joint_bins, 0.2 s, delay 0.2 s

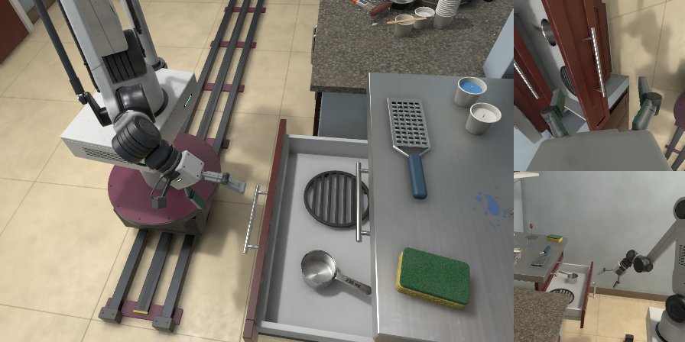R joints 52 16 152 34 72 -155, 440 -307 114, 61 8 -79, -78 -10 -62, 126. Torso joints 61. Base. Camera 699 -721 843, -22 56 -80, 96 28 -7

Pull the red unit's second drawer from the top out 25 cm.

done
